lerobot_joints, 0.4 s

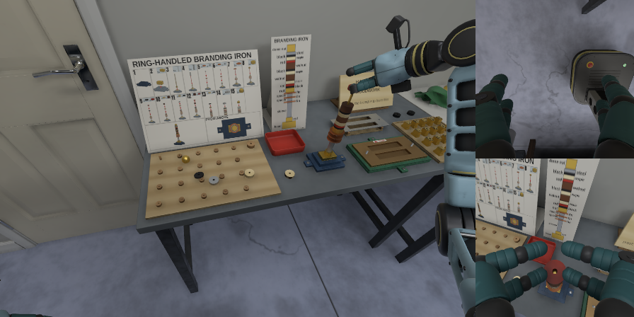R joints 40 46 10 98 63 -89 76, 583 -401 1061, 77 28 -57, 35 -94 2, 13, tips 19 -15 109, 19 14 109, -19 17 110, -19 -17 110. L joints 85 114 -105 143 -105 76 -59, 251 369 789, 0 0 -100, 0 -100 0, 112, tips 19 66 131, 19 -66 131, -19 -66 131, -19 66 131. Torso joints 599. Base. Head -12 45. Camera 132 -17 1302, 69 -15 -71, -21 -98 0
{"right_j1.pos": 39.5, "right_j2.pos": 45.6, "right_j3.pos": 10.1, "right_j4.pos": 98.1, "right_j5.pos": 62.6, "right_j6.pos": -89.4, "right_j7.pos": 75.7, "right_grip.pos": 12, "right_thumb_x.pos": 18.6, "right_thumb_y.pos": -14.9, "right_thumb_z.pos": 109.0, "right_index_x.pos": 18.6, "right_index_y.pos": 14.3, "right_index_z.pos": 108.6, "right_middle_x.pos": -18.6, "right_middle_y.pos": 16.5, "right_middle_z.pos": 109.9, "right_ring_x.pos": -18.6, "right_ring_y.pos": -16.6, "right_ring_z.pos": 110.0, "left_j1.pos": 84.7, "left_j2.pos": 113.9, "left_j3.pos": -105.2, "left_j4.pos": 143.5, "left_j5.pos": -105.0, "left_j6.pos": 76.4, "left_j7.pos": -58.9, "left_grip.pos": 100, "left_thumb_x.pos": 18.6, "left_thumb_y.pos": 66.1, "left_thumb_z.pos": 131.0, "left_index_x.pos": 18.6, "left_index_y.pos": -66.1, "left_index_z.pos": 131.0, "left_middle_x.pos": -18.6, "left_middle_y.pos": -66.1, "left_middle_z.pos": 131.0, "left_ring_x.pos": -18.6, "left_ring_y.pos": 66.1, "left_ring_z.pos": 131.0, "t1.pos": 599.1, "forward.pos": 0.0, "left.pos": 0.0, "turn_left.pos": 0.0, "pan.pos": -11.9, "tilt.pos": 44.9}

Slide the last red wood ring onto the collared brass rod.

{"right_j1.pos": 38.4, "right_j2.pos": 45.3, "right_j3.pos": 10.5, "right_j4.pos": 98.4, "right_j5.pos": 62.5, "right_j6.pos": -88.9, "right_j7.pos": 75.5, "right_grip.pos": 12, "right_thumb_x.pos": 18.5, "right_thumb_y.pos": -15.0, "right_thumb_z.pos": 109.1, "right_index_x.pos": 18.6, "right_index_y.pos": 14.3, "right_index_z.pos": 109.2, "right_middle_x.pos": -18.6, "right_middle_y.pos": -2.5, "right_middle_z.pos": 94.9, "right_ring_x.pos": -18.6, "right_ring_y.pos": 2.4, "right_ring_z.pos": 94.0, "left_j1.pos": 84.7, "left_j2.pos": 113.9, "left_j3.pos": -105.2, "left_j4.pos": 143.5, "left_j5.pos": -105.0, "left_j6.pos": 76.4, "left_j7.pos": -58.9, "left_grip.pos": 100, "left_thumb_x.pos": 18.6, "left_thumb_y.pos": 66.1, "left_thumb_z.pos": 131.0, "left_index_x.pos": 18.6, "left_index_y.pos": -66.1, "left_index_z.pos": 131.0, "left_middle_x.pos": -18.6, "left_middle_y.pos": -66.1, "left_middle_z.pos": 131.0, "left_ring_x.pos": -18.6, "left_ring_y.pos": 66.1, "left_ring_z.pos": 131.0, "t1.pos": 599.1, "forward.pos": 0.0, "left.pos": 0.0, "turn_left.pos": 0.0, "pan.pos": -11.9, "tilt.pos": 44.9}
